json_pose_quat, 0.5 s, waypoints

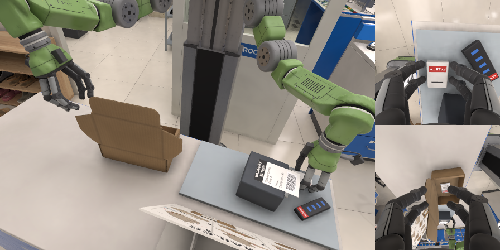R 556 -216 197, 0 41 -91, -100 0 0, 40, tips 18 -28 146, 18 28 146, -18 28 147, -18 -28 147. L 434 449 29, 0 0 -100, 100 2 0, 49, tips 18 32 146, 18 -33 146, -18 -33 147, -18 33 147. Base. Camera 915 212 573, -70 -21 -68, -34 94 6
{"right": {"position": [0.556, -0.216, 0.197], "rotation": [0.145, -0.692, 0.692, 0.149], "gripper": 0.040, "thumb": [0.018, -0.028, 0.146], "index": [0.018, 0.028, 0.146], "middle": [-0.018, 0.028, 0.147], "ring": [-0.018, -0.028, 0.147]}, "left": {"position": [0.434, 0.449, 0.029], "rotation": [0.002, 0.701, 0.714, 0.001], "gripper": 0.049, "thumb": [0.018, 0.032, 0.146], "index": [0.018, -0.033, 0.146], "middle": [-0.018, -0.033, 0.147], "ring": [-0.018, 0.033, 0.147]}, "base": [0.000, 0.000, 0.000]}

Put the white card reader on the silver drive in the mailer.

{"right": {"middle": [-0.018, 0.027, 0.147]}, "left": {"position": [0.433, 0.449, 0.029], "gripper": 0.025, "thumb": [0.018, 0.016, 0.143], "index": [0.018, -0.011, 0.142], "middle": [-0.018, -0.011, 0.142], "ring": [-0.018, 0.011, 0.142]}}
